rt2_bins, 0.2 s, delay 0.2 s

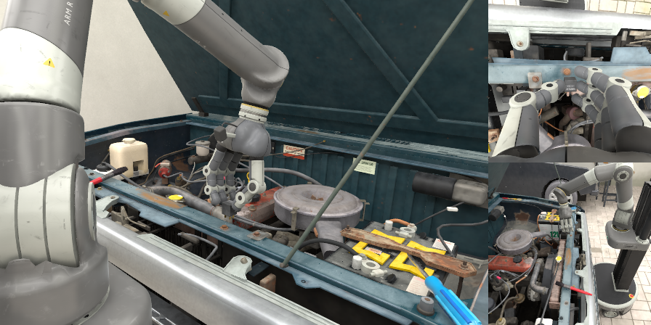R 468 72 965, -21 10 -97, 1 99 10, 20, tips 0 -21 175, 30 16 177, 0 23 179, -30 16 177. Camera -61 -403 1228, 74 62 -25, 65 -76 4

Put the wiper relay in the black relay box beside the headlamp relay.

0 139 95 128 127 128 128 246 128 128 128 128 128 128 128 128 128 128 128 128
